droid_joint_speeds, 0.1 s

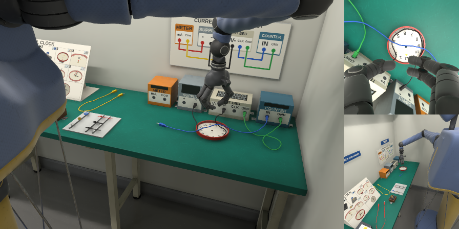R joints 101 75 -120 107 -70 -6 -2, 624 -596 120, 5 -3 -100, -54 84 -5, 26, tips 0 -25 159, 15 23 160, -15 23 160. Torso joints 802. Base. Camera -487 -603 660, 87 15 -47, 19 -98 4

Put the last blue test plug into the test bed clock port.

[-0.07, -0.23, 0.02, 0.34, 0.02, -0.04, -0.26, 0.83, 0.000, 0.000, 0.000, 0.000, 0.000, 0.000, 0.000, 0.000, 0.000, -0.015, 0.000, 0.000, 0.00]
